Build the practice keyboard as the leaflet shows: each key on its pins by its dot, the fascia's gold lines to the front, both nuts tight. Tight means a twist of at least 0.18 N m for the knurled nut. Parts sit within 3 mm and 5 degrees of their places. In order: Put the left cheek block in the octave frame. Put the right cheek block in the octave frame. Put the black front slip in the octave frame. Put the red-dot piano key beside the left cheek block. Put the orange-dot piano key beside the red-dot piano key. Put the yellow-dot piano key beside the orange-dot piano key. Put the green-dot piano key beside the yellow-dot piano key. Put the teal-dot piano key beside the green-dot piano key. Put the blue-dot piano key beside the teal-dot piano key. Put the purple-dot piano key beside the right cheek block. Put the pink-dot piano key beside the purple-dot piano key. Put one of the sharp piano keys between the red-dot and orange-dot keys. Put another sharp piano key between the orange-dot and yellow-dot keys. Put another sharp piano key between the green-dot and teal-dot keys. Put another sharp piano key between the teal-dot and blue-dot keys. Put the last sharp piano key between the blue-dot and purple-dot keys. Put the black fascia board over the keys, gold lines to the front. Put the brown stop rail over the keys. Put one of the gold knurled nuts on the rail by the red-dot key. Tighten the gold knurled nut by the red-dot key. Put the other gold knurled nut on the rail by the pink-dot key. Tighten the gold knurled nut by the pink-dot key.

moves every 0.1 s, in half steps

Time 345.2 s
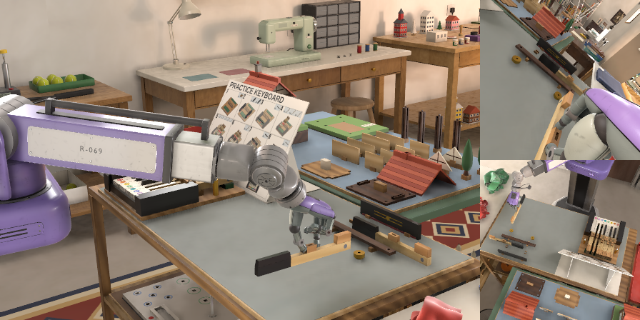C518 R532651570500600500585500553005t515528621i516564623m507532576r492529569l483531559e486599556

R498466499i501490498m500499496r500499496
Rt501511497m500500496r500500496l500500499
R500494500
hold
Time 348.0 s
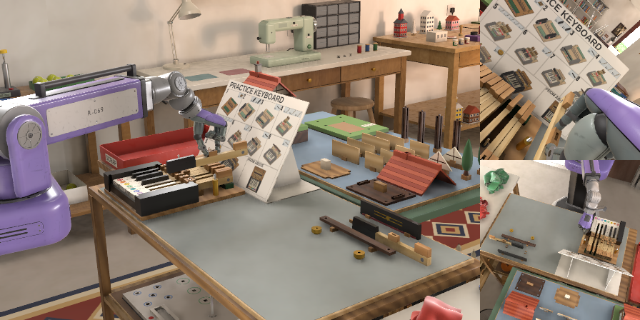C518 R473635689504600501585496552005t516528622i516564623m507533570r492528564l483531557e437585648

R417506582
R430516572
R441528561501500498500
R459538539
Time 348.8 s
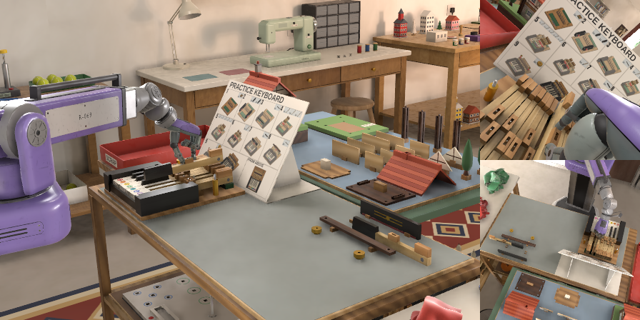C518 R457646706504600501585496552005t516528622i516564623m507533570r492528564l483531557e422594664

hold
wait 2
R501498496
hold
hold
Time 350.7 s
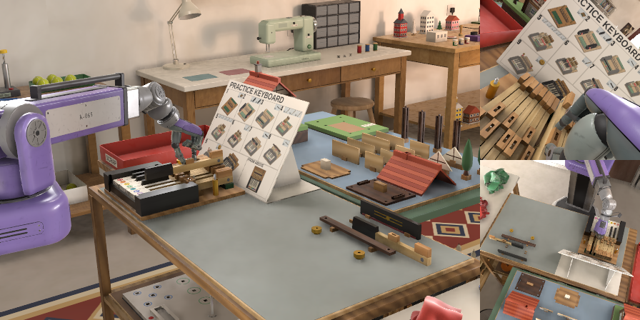C518 R458646705502600499584499554005t516528622i516564623m507533570r492528564l483531557e424594665

R498504499498500499500
R498506499
R500508497
R501508498t500511496
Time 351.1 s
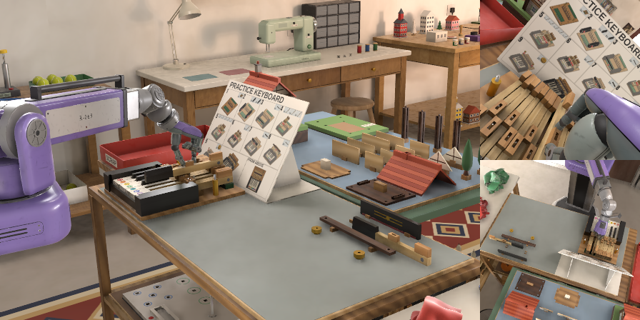C518 R458648705502600499584499554005t516528622i516564623m507533570r492528564l483531557e424595665

R501508498
R500508497
R500510497
R500510497
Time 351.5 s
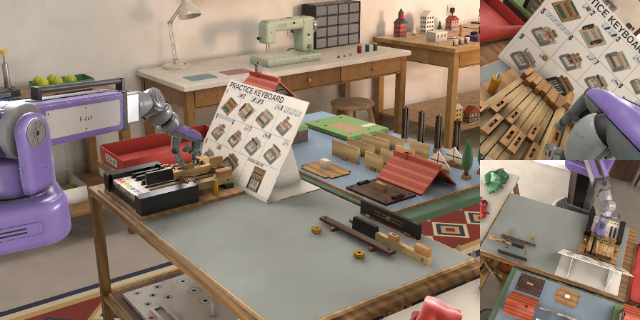C518 R458651705502600499584499554005t515528622i516564623m507533570r492528564l483531557e424597665

R501508498
R501508498
R500510497
R500510497
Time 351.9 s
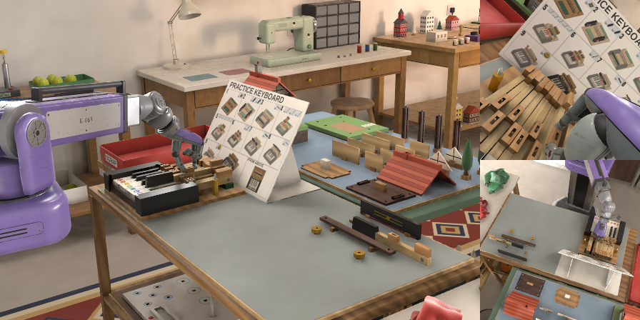C518 R458653705502600499584499554005t515528622i516564623m507533570r492528564l483531557e424599665

R498508499
R498508499
R500508497
R501510498
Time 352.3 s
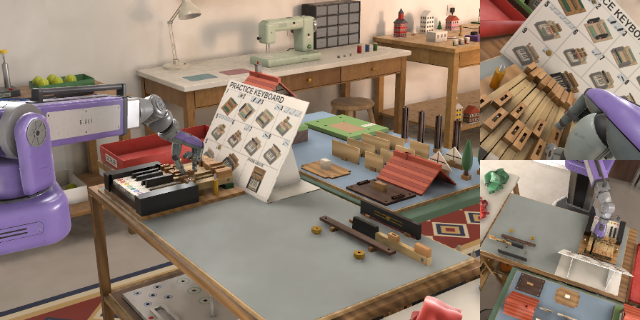C518 R458655705502600499584499554005t515528622i516564623m507533570r492528564l483531557e424601665

R501510498
R500508497
R500506497
hold
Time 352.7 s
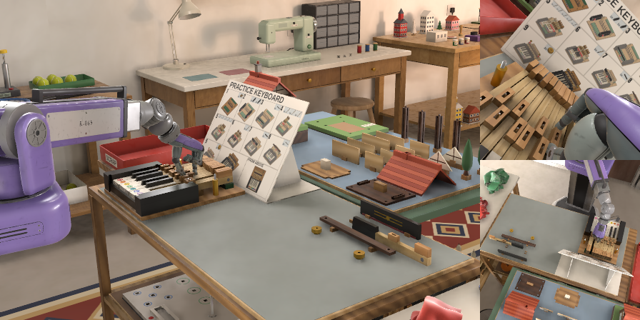C518 R458658705502600499584499554005t515528621i516564623m507533570r492528564l483531557e424603665

hold
hold
Rt500505499i500495499r500500499
Rt499500500i500501500r500500499
Rt500499500r499500500
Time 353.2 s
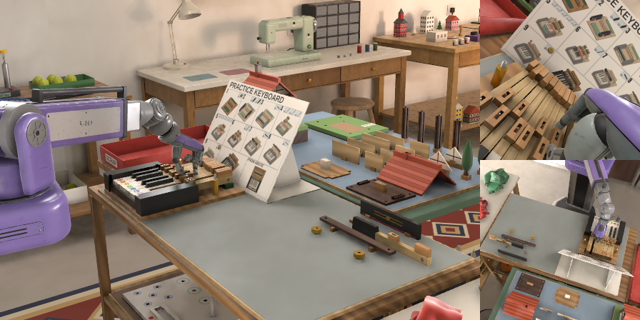C518 R458657705502600499584499554007t515527622i515565623m507533570r492528564l483531557e424603665

Rr499500500
Rt500499500i500501500r500500499
Rt500499500r500500499
Rt500495500i500505501m500500501r500500501l500500501
Rt499492500i499508500m500502505r500501505l500500502
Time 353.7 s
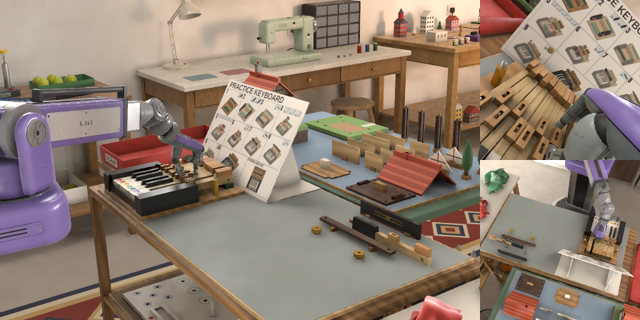C518 R458658705502600499584499554010t516525622i516567623m507533570r492528565l483531557e424603665

Rt499491500m499501510r500501505l500500508
Rt499493500m499502512r499503507l500500508
Rt499495500i500501500r499502508l500501510
Rm500501503r499501507
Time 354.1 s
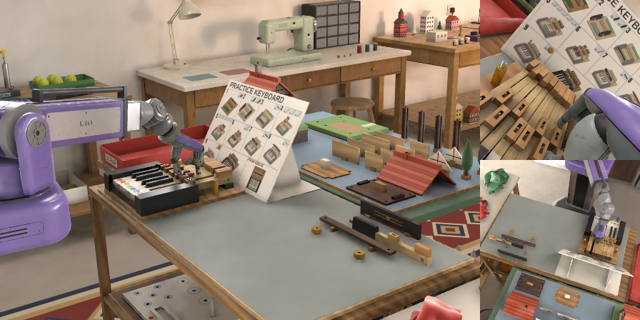C518 R458658705502600499584499554021t515518622i515574623m506534581r492530572l482530564e424603665

R500488497m500501503l500502505
R503468497m500501503r500500502l500501502
R521456481500506500500t499500501i500501500l500501502
R551460456500518500500t500502501m500501502
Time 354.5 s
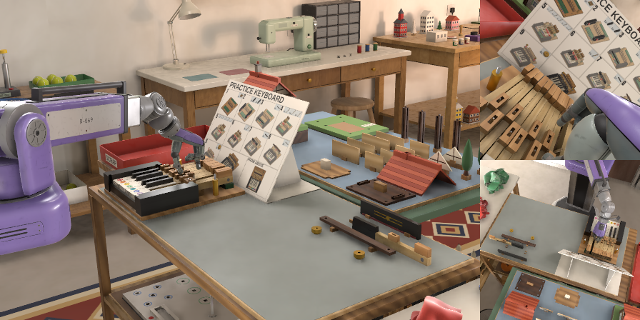C518 R458653705502600499584499554024t515515622i515574623m506536585r491531578l482532570e425599664

R578472434500528500500t500504500
R593486423500534500500t500505500i500499500
R598494420500536500500i500499500
R602496418500536500500
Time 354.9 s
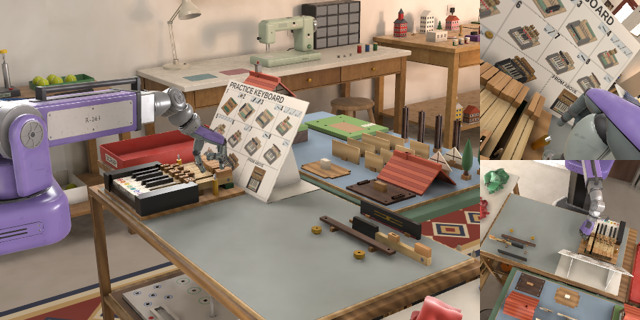C518 R478649689501600499595499532020t515520622i515574623m506536586r491531578l482532570e438596656

R602498418498536499500
R600498416498538499500
R600498416498538499500
R600498416500538497500
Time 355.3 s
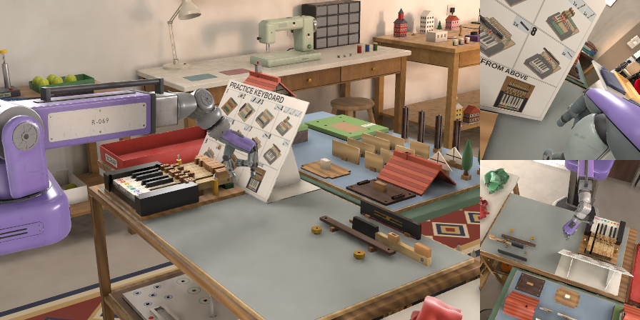C518 R497648674500600499600500508019t515521622i515574623m506536586r491531578l482532570e454596649

R600500416501536498500
R600500416500536500500
R600498416498538499500
R600498416500538497500
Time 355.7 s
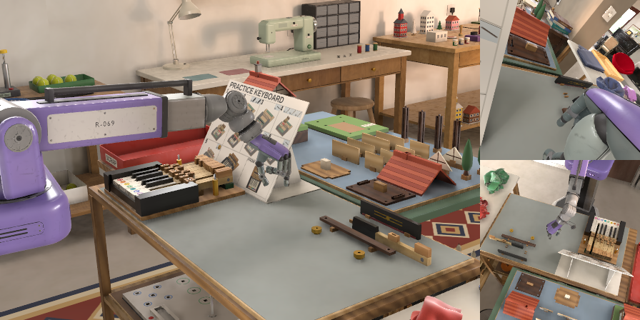C518 R518648656499600499598501482019t515521622i515574623m506536586r491531578l482532570e473596642

R602500415500536497500
R600500416498536499500
R600498416498538499500
R602498418498538499500
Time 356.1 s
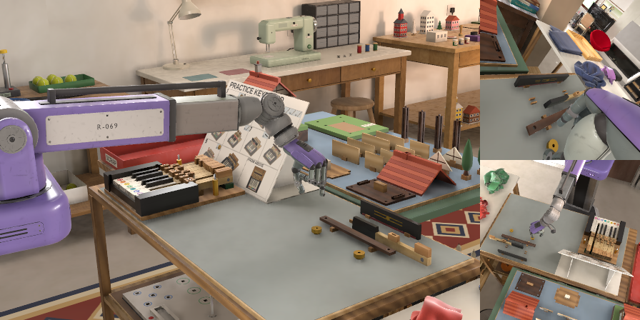C518 R539648639499600500590500456019t515521622i515574623m506536586r491531578l482532570e494596635

R602498418498536499500
R599498418500536497500
R600498416500536497500
R598500420500536497500
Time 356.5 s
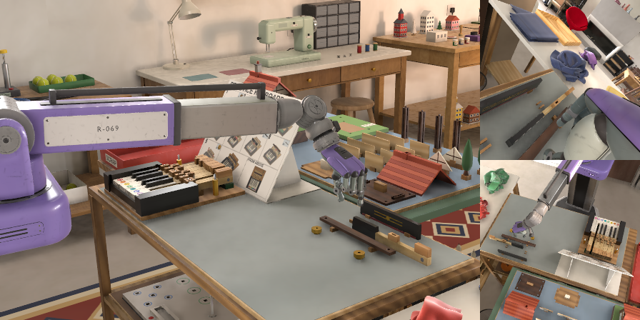C518 R564648619500600500572500431019t515521622i515574623m506536586r491531578l482532570e518596626

R593502423498534499500
R585506430498530499500
R563516448498524499500
R536530468501514498500
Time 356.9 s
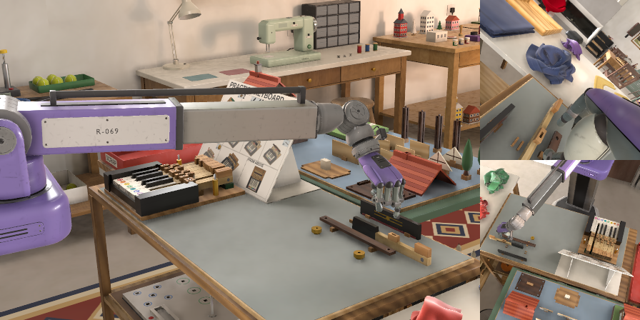C518 R581651605499600500555500417019t515521622i515574623m506536586r491531578l482532570e539598619

R514528486501506498500
R502512494
R498502499498500499500
hold
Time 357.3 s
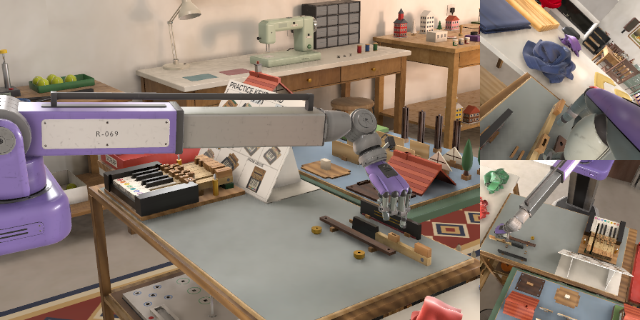C518 R583654603500600500553500415019t515521622i515574623m506536586r491531578l482532570e541602618

R500498500
hold
hold
R497496500
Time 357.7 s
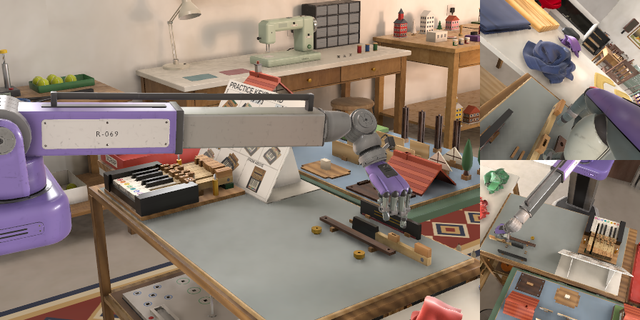C518 R584654604500600500553500415019t515521622i515574623m506536586r491531578l482532570e541602618

hold
hold
hold
R498518499
R500538497
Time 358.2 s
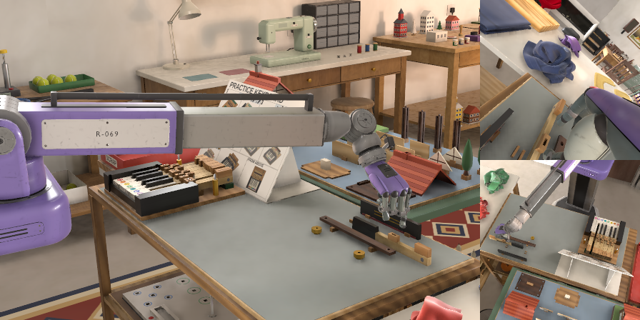C518 R583656604500600500553500415019t515521622i515574623m506536586r491531578l482532570e541603618

R500546497
R497540497
R498524499
R498506499
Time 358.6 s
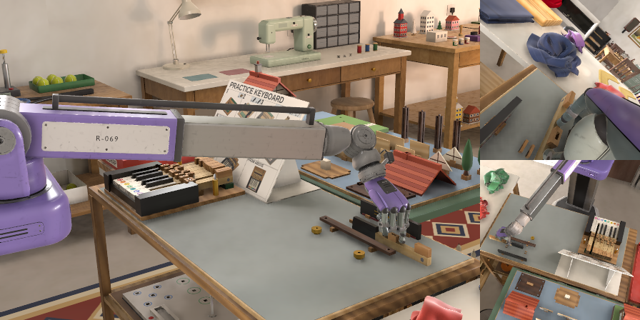C518 R583664604500600500553500415019t515521622i515574623m506536586r491531578l482532570e541610618

hold
Rt500503499i500491499
Rt500505500i500489499
Ri500491499
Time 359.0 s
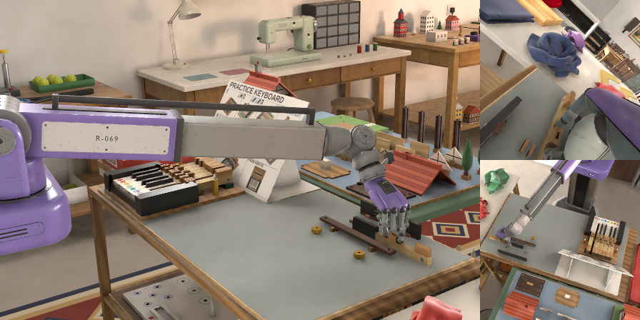C518 R583664604500600500553500415014t515522622i515567623m506536586r491531578l482532570e541610618

Rt500504500i500501500
Rt500505500
Rt500506499
Rt500506500i500502500
